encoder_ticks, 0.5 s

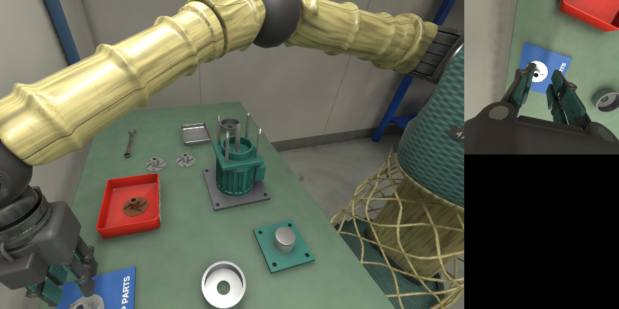R joints 102 9 54 45 -57 -77 -54, 1011 -88 859, -1 -1 -100, -99 14 1, 32. Torso joints 550. Camera 869 151 1234, -37 -70 -61, -90 43 5
3211,2155,2661,2560,1405,1175,1430,32,550

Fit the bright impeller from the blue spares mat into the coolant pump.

3190,2130,2657,2523,1407,1182,1424,32,550
